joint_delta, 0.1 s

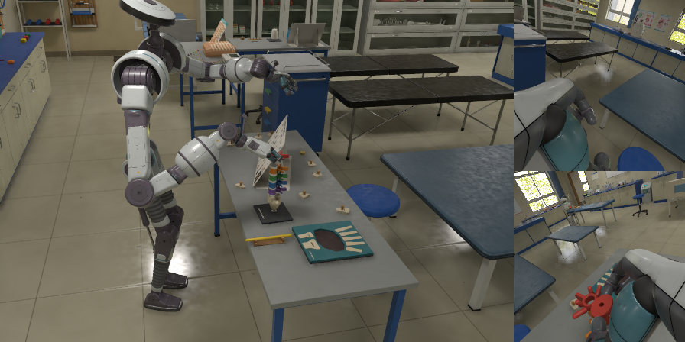R joints 11 34 -8 133 12 -73 94, 604 -236 299, 53 53 -66, 69 -72 -2, 17, tips 24 32 133, 26 84 135, 9 55 80. L joints 40 62 -29 122 21 -84 125, 692 402 396, 66 -25 -71, -34 -94 1, 31, tips 24 -23 135, 24 -94 137, 9 -54 93. Torso joints 562. Base. Camera 607 -2115 1210, -4 89 -46, 100 6 3

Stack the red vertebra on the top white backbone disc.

R489499495494486519502485t501506498i501493498m500500500 L500500501501500500500501t500500500i500500499m500500500 B500500500
